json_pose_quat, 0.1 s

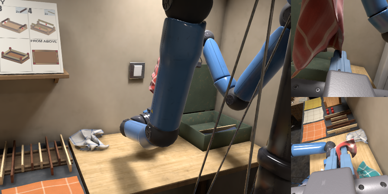R 511 -6 412, 12 84 -53, 99 -14 0, 10. L 470 -27 208, 7 -96 26, -100 -7 0, 2. Base. Camera -424 577 549, 85 -45 -26, -45 -89 5
{"right": {"position": [0.511, -0.006, 0.412], "rotation": [0.319, -0.658, -0.575, -0.368], "gripper": 0.010}, "left": {"position": [0.470, -0.027, 0.208], "rotation": [0.541, 0.445, -0.414, 0.581], "gripper": 0.002}, "base": [0.000, 0.000, 0.000]}

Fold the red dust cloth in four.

{"right": {"position": [0.510, -0.017, 0.408], "gripper": 0.005}, "left": {"position": [0.470, -0.008, 0.211], "rotation": [0.524, 0.464, -0.424, 0.574], "gripper": 0.000}}
